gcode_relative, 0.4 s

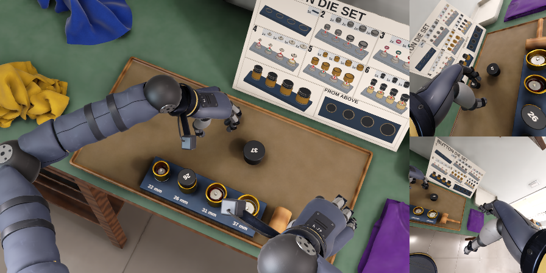R 433 5 396, 0 0 -100, 100 0 0, 96, tips 15 -12 123, 21 106 124, 4 106 125, -13 107 122, -28 104 102. L 580 311 115, -1 0 -100, -86 50 1, 47, tips 15 -16 125, 24 -77 125, 6 -78 126, -10 -41 63, -22 -41 57. Camera 147 -38 1321, 31 27 -91, 65 -76 0

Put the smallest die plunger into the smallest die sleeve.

T2 G91 G1 X69.9 Y10.4 Z-32.9 A0.0 B0.0 C0.0 S45.9
T2 M100 (thumb) -0.1 -1.1 0.0
T2 M100 (ring) 0.0 0.0 1.1
T2 M100 (little) 0.1 0.8 1.3
